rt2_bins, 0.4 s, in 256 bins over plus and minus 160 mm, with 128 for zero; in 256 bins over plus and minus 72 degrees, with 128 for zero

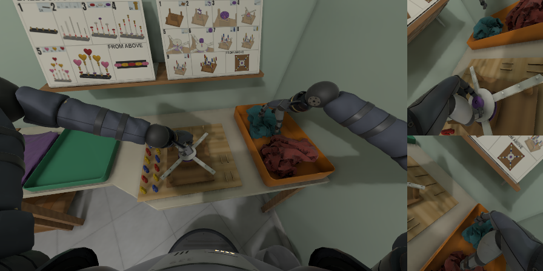R 564 -286 221, 0 1 -100, 95 32 0, 92, tips 15 -7 124, 24 101 125, 6 100 125, -10 40 66, -21 40 60. L 478 76 127, 0 0 -100, -86 51 0, 12, tips 16 -28 124, 15 -66 125, 7 -45 64, -10 -42 57, -22 -42 52. Base. Head 0 49. Camera 128 1 630, 66 0 -75, 0 -100 0

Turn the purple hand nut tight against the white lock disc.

0 128 128 128 128 128 128 9 128 128 128 128 128 128 128 128 128 128 128 128 128 128 128 128 128 128 127 128 93 254 128 128 128 128 128 128 128 128 128 127 127 127 128 128 128 128 128 128 128 128
